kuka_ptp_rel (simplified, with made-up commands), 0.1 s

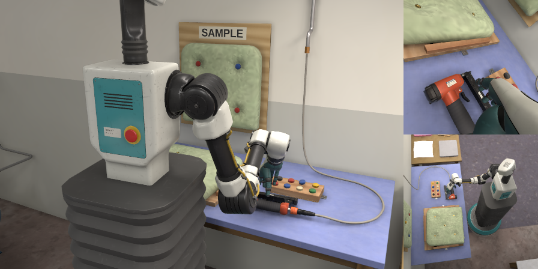R joints 11 12 101 23 -89 -20, 446 -260 71, -20 -6 -98, 88 42 -21, 96, tips 17 7 125, 24 127 113, 4 124 122, -13 100 122, -28 97 106. Torso joints 451. Base. Camera -877 -538 749, 88 36 -32, 37 -93 -1

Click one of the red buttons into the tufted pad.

GRIP(92.8)
SET_thumb({thumb_x -1.0, thumb_y -6.1, thumb_z 1.0})
SET_index({index_x -3.0, index_y -7.0, index_z 4.0})
SET_middle({middle_x 0.0, middle_y -30.0, middle_z 0.0})
SET_ring({ring_x 0.0, ring_y -17.0, ring_z -1.0})
SET_little({little_x 1.4, little_y -7.0, little_z 2.9})
